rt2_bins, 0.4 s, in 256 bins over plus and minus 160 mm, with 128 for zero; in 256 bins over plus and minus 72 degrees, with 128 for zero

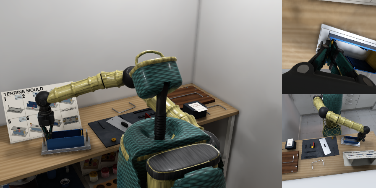R 712 338 81, 0 0 -100, -21 -98 0, 3. Base. Camera -885 509 1073, 82 -38 -43, -41 -91 1

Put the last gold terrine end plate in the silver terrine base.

0 128 128 128 128 128 128 213 128 128 128
